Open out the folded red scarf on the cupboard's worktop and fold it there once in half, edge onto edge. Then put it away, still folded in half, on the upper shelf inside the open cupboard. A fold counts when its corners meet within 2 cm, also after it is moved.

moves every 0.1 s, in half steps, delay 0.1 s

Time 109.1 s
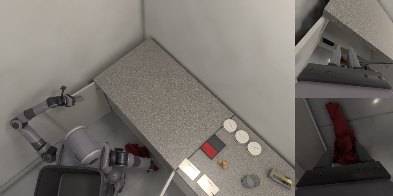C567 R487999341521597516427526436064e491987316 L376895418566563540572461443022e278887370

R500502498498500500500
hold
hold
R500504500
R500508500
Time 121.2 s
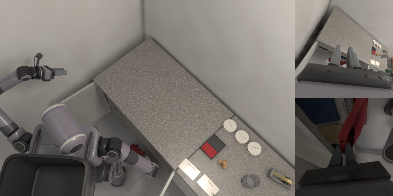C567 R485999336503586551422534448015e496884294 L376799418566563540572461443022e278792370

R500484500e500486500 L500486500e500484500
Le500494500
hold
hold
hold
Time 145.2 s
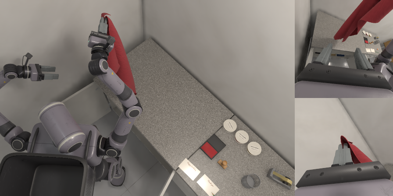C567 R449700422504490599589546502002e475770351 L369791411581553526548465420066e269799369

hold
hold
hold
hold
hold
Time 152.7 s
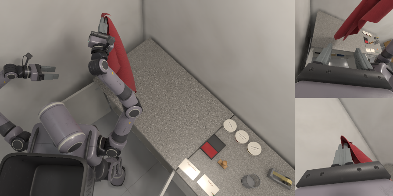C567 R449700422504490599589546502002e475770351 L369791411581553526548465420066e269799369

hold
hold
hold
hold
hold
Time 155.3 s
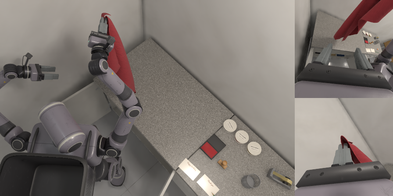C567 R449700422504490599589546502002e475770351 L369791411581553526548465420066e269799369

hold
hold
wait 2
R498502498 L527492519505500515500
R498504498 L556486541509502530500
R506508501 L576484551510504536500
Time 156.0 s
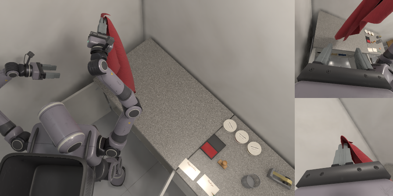C567 R448700421503490599589545502002e475770351 L372790413577558527550471419066e272797371

R506508503 L578486553508504534497
R498506500 L577488555508504532500
R496506497 L577492557509506530500
R502510500 L577494557506508523500
R502512500 L573498556505508519495
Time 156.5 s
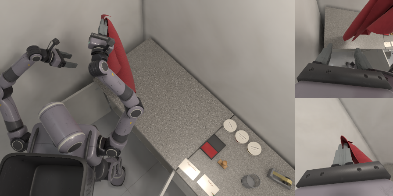C567 R449702422504490599589546502002e477771352 L393787428557577528552492415064e305782380

R500512500 L566518553503510505500
R498512500 L560542548500510490500
R496510499 L547564543494510477500
R498510502 L536580535489512470500
R498508500 L526588525488512465500
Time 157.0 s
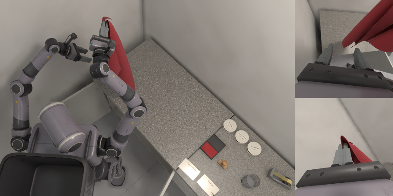C567 R449705422504490599589546501002e480773352 L409797440563575520542488410061e327788386

R498506500 L521592520490510466497
R500506500 L516594515491508470497
R500508500 L514594511491510472500e465582524
R502508498 L511596506494510477500e472582519
R500508500 L506598503499508482496e477582516
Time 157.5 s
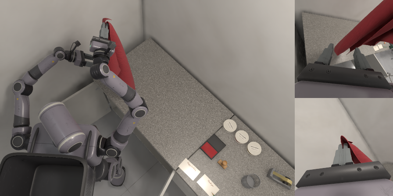C567 R449708422503490599589546502002e481775353 L414823445583555507527470409061e316810397

R498508500 L507598495506510487500e480578509
R500508500e509504496 L508598489514512490500
R502508498 L509598483520514493500
R500508498502500498500 L512596478523514494497
R498510500 L516598470524514492500
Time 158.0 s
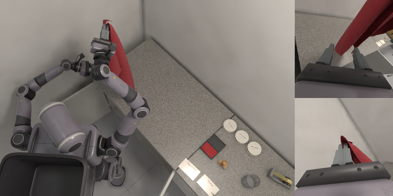C567 R449710422503489599589545502002e484776352 L417852442589545502512480403054e310835398

R498508500 L518594467524516492500
R500508500 L516582456520516491500
R502506498 L512568443516516491500
R502504498 L507552442512514492500
R498504500 L505538448510510492500
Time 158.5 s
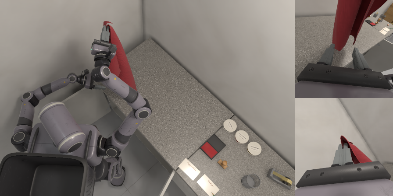C567 R449712422503489599589545502002e485777352 L421872431592538497498496400054e308850396

L504522466505506495500
R500500500 L501508486
hold
L500500500500500500500
R500500500500500500500
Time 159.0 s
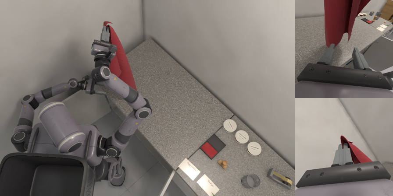C567 R449713422503489599589545502002e486778352 L421876425593535495495499400054e306856393

hold
hold
hold
hold
hold
hold
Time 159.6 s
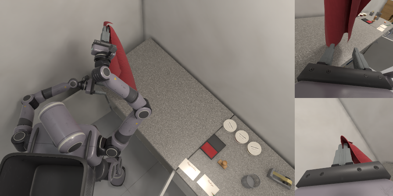C567 R449713422503489599589545502002e486778352 L421876425593535495495499400054e307856393

hold
hold
hold
hold
hold
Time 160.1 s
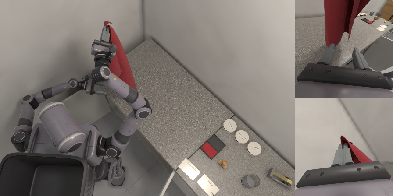C567 R449713422503489599589545502002e486778352 L421876425593535495495499400054e307856393

hold
hold
hold
hold
hold
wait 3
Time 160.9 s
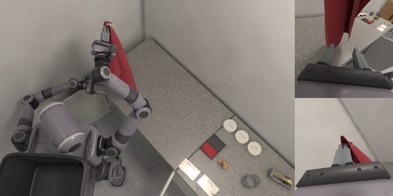C567 R449713422503489599589545502002e486778352 L421876425593535495495499400054e307856393

hold
L528506491500516500491
L557514480502530498482
L572516473500528498500
L572518475500518498500
L571520477500510498500
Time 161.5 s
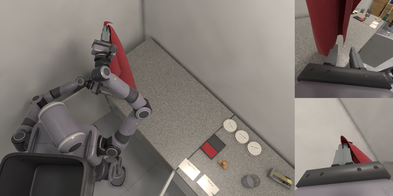C567 R449713422504489599589545502002e486778352 L433878421591534479477500403036e320859394

L569522478
R500498500 L564522481
L558522484
L549518487
L538514491
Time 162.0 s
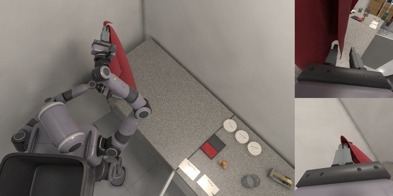C567 R449713422503489599589545502002e486777352 L450884415591534476474500403036e338860390

L521508496
hold
hold
hold
hold
hold
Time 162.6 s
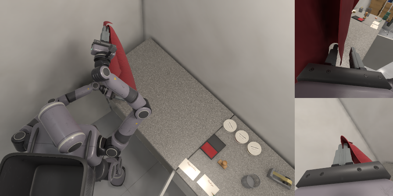C567 R449713422503489599589545502002e486777352 L454886414591534476475500403036e344860389

hold
hold
hold
L500500500500500500464
hold
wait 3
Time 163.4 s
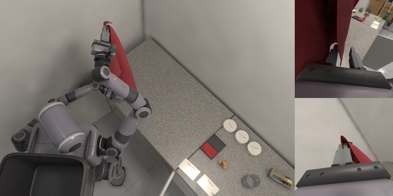C567 R449713422503489599589545502002e486777352 L454886414591534476475500403018e344860389

hold
hold
hold
hold
hold
hold
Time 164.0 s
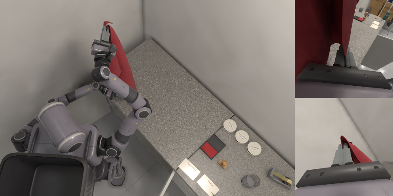C567 R449713422503489599589545502002e486777352 L454886414591534476475500403006e344860389

hold
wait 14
R505502493499498504500 L470476507499498504500
R511504484499498508500 L441452513501496508500
R512504478498496510500 L428440517500496512500
R517506475498496510500 L432438516498496512500
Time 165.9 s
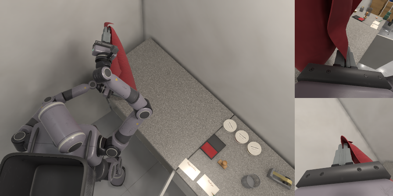C567 R450713420503490599588548502002e487778352 L448881416590537478476500403006e336858392

R523510472498496510500 L436438519497496514500
R526512468498496512500 L438436519497496514500
R527516464497496514500 L441434520497494516500
R532520461497496514500 L443434520499492518500e455426510
R539528454496496513500 L447432523498490520500e466416508
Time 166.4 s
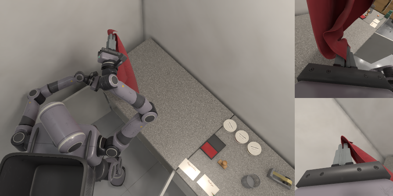C567 R456716412500492600582557505002e494782348 L431864421586548482482495402006e319843398

R544534447493496515500 L449430525498488522500e475420504
R547540442495494515500 L453430524498486522500e484426499
R549544442495494515500 L453428524500486522500
R552548440493496515500 L455432522500484522500
R550548440493496515500 L455434522500484520500
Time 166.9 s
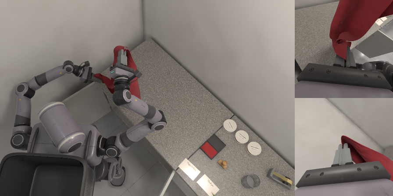C567 R467726398496495600573568506002e505792341 L417845428576564491495492400006e312822399

R547550442495496515500 L456438518501484518500
R547554442496498513500 L459438515499484516500
R545556441496498511500 L457440510500484512500
R543556441498500512500 L454442508500484510500
R537556440498500510500 L450442505500484510500
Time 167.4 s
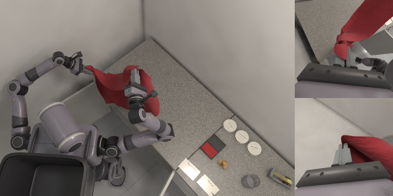C567 R481741382493499600563577505002e516806329 L405827432566575502512492401006e310806395

R534558439498500510500 L451444501501486508500
R532560439499502508500 L451446499502486509500
R528560436501504508500 L450446497503486507500
R522560435501504506500 L450450495501486506500
R518560434499504506500e495568448 L450452493501486506500
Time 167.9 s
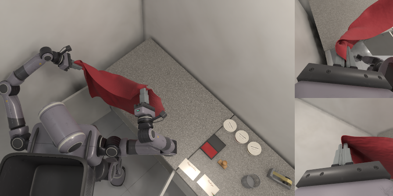C567 R490757365495498600556583504002e520824312 L392812432559580511526495404006e304796390

R516562434499504506500e491568458 L451454491501486504500e476470475
R514562435501504504500e487570461 L451456489501488504500e472472473
R512564435502506502500 L452460487500488502500
R510564437502506502500e475574459 L454464483500488502500
R505562438502506502500e466574451 L455466481500490500500
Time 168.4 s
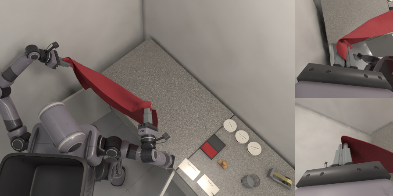C567 R494776346500496600553585503002e515848297 L377799429554582519539496408006e295789382

R503560442504506501500e458574452 L457468480500490500500
R501552449504506499500e457566460 L463474481500492498500
R501542460502506498500 L472482487500494498500
R500524478 L485490493
hold
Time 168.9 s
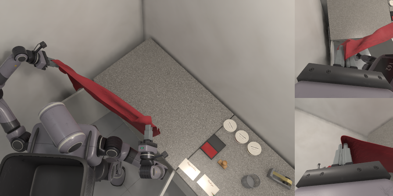C567 R494789333505493600553585503002e507862289 L368793425553582523545496411006e289787378

hold
hold
R500500500
hold
hold
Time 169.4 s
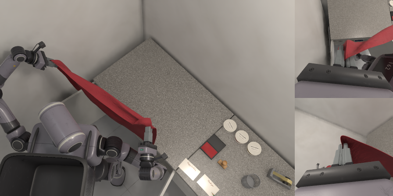C567 R494790332505494600553585503002e506863289 L367792425553582523545496411006e289787377

hold
hold
hold
hold
hold
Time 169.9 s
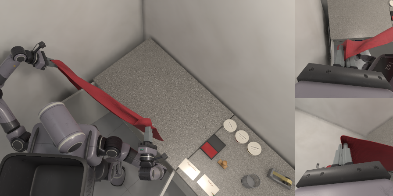C567 R494790332505494600553585503002e506863289 L367792425553582523545496411006e289787377

hold
hold
hold
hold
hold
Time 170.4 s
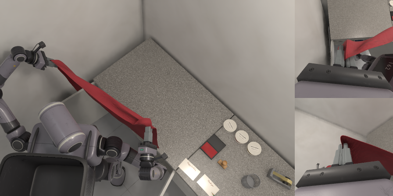C567 R494790332505494600553585503002e506863289 L367792425553582523545496411006e289787377

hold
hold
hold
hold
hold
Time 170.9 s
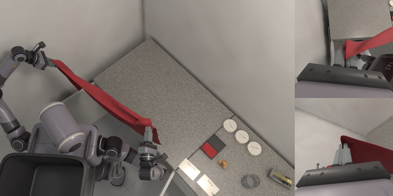C567 R494790332505494600553585503002e506863289 L367792425553582523545496411006e289787377

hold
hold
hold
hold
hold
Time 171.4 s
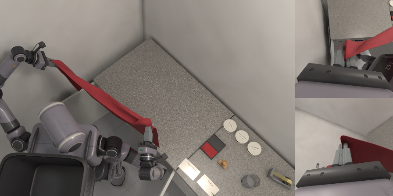C567 R494790332505494600553585503002e506863289 L367792425553582523545496411006e289787377

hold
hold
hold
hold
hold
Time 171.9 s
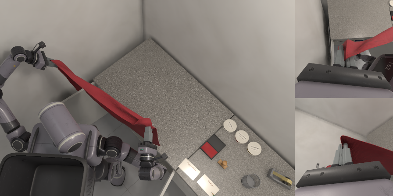C567 R494790332505494600553585503002e506863289 L367792425553582523545496411006e289787377

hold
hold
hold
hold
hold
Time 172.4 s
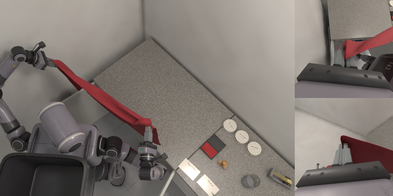C567 R494790332505494600553585503002e506863289 L367792425553582523545496411006e289787377

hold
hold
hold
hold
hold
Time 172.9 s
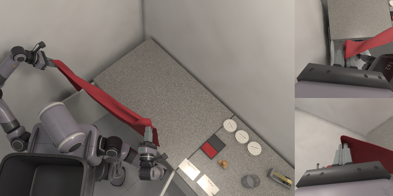C567 R494790332505494600553585503002e506863289 L367792425553582523545496411006e289787377

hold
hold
R500506500e498508498 L498506500e498506498
R500520500e498522498 L498520500e498520498
R500536500e498538500 L500536500e498536500
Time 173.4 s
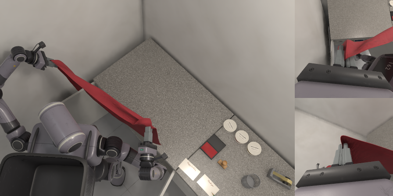C567 R494791332505494600553585503002e506864289 L367793425553582523545496411006e289788377

R500546500e496548501 L500546500e498544502
R500548500e496550501 L500548500e496544501
R500542500e498542500 L500542500e498540500
R500528498e506528499 L500528500e506534499
Re508510499
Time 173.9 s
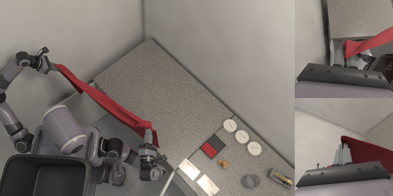C567 R494803333505494600553585503002e506877289 L367805425553582523545496411006e288800377

hold
R500500500
hold
hold
hold
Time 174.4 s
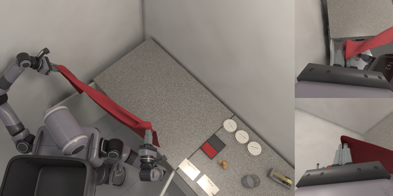C567 R494804332505494600553585503002e506877289 L367806425553582523545496411006e289800377

hold
R529500522490500500500 L521496520514504501500
R559500545480500498500 L541494540528510503500
R573502556476500498500 L554494549532514504500
R571502554478502496500 L552492548532514502500
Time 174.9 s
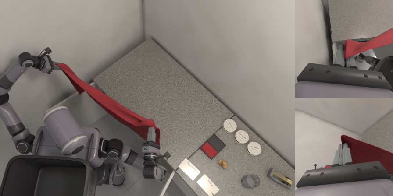C567 R500804337505501600553585497002e507874289 L371805429553580529542506409006e292800379

R568500553480502496500 L549492546535512500500
R568500553480502496500 L549494546534512502500
R569502555482502497500 L551494546534512504500
R569502555484502497500e520462522 L551494546534512502500
R569500555486504497500 L549496546534510502500
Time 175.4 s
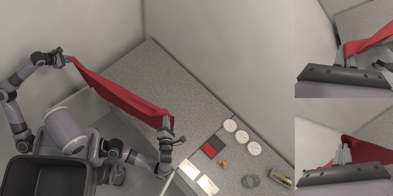C567 R519804352505520598555581480002e512864290 L385803441555570546530535411006e302800383

R567500555486504497500 L548496547534510502500
R569500555489504496500 L551496546534510502500
R567500555491504494500 L551498544532510502500
R567502557493504495500 L551500546534508502500
R567502557494506497500 L551500546534508502500
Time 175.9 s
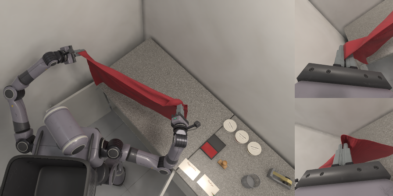C567 R538804367508532594557576469002e517854297 L399802454558555560520561424006e311802387

R569504557496506497500 L551500544534508502500
R567504557496506497500 L549498544535506500500
R567506557498508498500 L549500546535506500500
R566508559500510500500 L551502546536506501500
R568510559502510500500 L551502546536504501500
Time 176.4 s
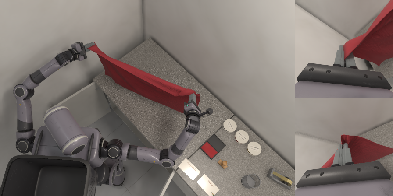C567 R557805383514535593557574463002e519845305 L413803466562536570514583446006e322807390

R567508557502510500500 L549502544535502500500
R563510554504510501500 L545502543533502500500
R558510549506510501500 L541502540531502500500
R549508542506510501500 L534502535527500499500
R539506534504508501500 L528502527523500498500
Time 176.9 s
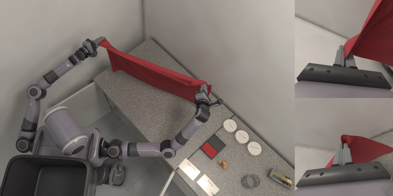C567 R575808400521533592552576461002e520838318 L427804479564511576511596476006e340816391

R530504526504506501500 L520500522517500497500
R523502518504504499500 L515500517513500498500
R515502509 L506498509
R506500501500502500500 L499500504
hold
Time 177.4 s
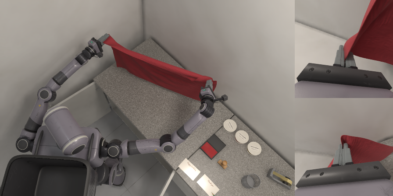C567 R582809405524530592551577461002e520835322 L432804483564502577512599488006e348820390

hold
hold
L498498500
hold
hold
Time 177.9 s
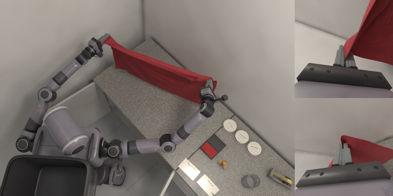C567 R582809405524531592550577461002e520835323 L432804483564502577512599488006e348820390

hold
hold
hold
hold
hold
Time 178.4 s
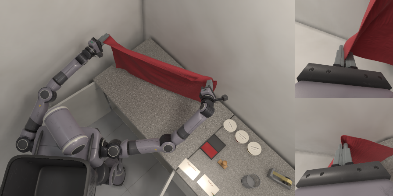C567 R582809405524531592550577461002e520835323 L432804483564502577512599488006e348820390

hold
hold
hold
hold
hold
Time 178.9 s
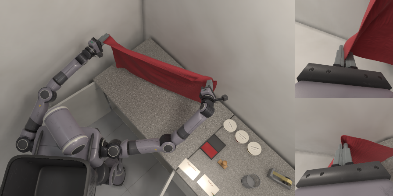C567 R582809405524531592550577461002e520835323 L432804483564502577512599488006e348820390

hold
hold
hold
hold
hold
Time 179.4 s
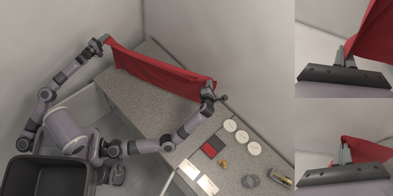C567 R582809405524531592550577461002e520835323 L432804483564502577512599488006e348820390

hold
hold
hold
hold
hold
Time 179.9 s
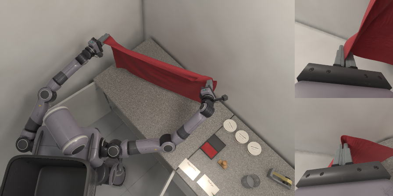C567 R582809405524531592550577461002e520835323 L432804483564502577512599488006e348820390

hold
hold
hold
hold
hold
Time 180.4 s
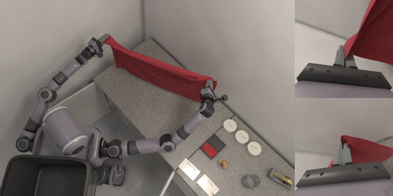C567 R582809405524531592550577461002e520835323 L432804483564502577512599488006e348820390

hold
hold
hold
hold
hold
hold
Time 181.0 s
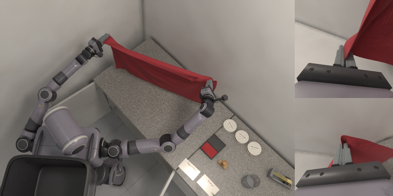C567 R582809405524531592550577461002e520835323 L432804483564502577512599488006e348820390

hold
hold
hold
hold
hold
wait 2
